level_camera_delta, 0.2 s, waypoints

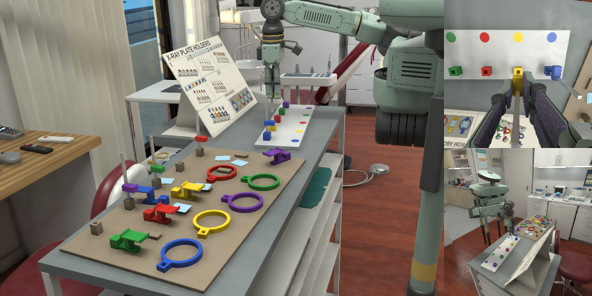R 136 332 1283, 0 100 0, -31 0 -95, 15. Base. Camera 468, -3 37 93, 100 7 0

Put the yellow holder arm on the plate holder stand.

R500511500501499499492 B500500500
